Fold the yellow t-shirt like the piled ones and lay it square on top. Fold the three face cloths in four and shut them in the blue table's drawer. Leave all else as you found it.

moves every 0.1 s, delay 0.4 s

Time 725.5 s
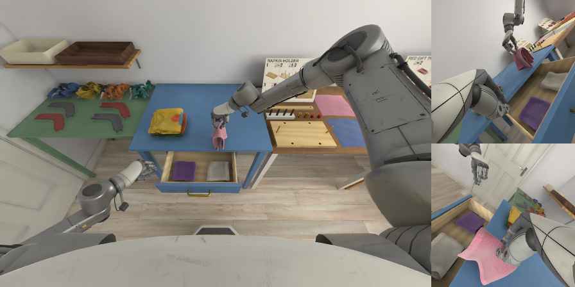C555 R505643379497600501400497505000t517540633i518561634m507549568r489547560e580539334 L427658322523589539455545423000t517459634i517440635m507453580r489457571e358597216 E500554

R522499484500499499500t501514495
R522499484t501514495
R522499483t501514495
R522500483t501514495
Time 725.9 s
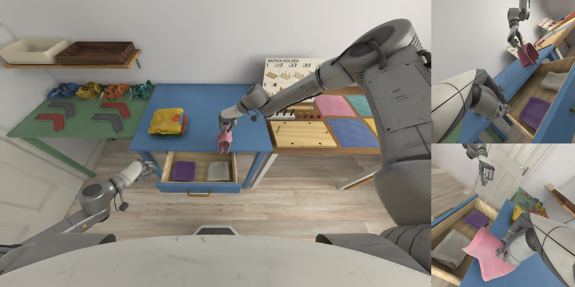C555 R515643373498600500400498505000t517540633i518561634m507549568r489547560e589536331 L427658322523589539455545423000t517459634i517440635m507453580r489457571e358597216 E500554

R522501483t501514495
R522501482499499499500t501514495
R522501482t501514495
R521501482500499500500t501514495
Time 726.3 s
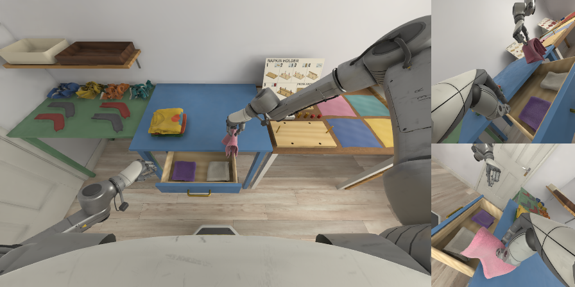C555 R524643366499600501400499504000t517540633i518561634m507549568r489547560e598534328 L427658323523589539455545423000t517459634i517440635m507453580r489457571e358597216 E500554

R520502482t501514495
R520503482499499500500t501514495
R521504482t501514495
R520504482500499500500t501514495
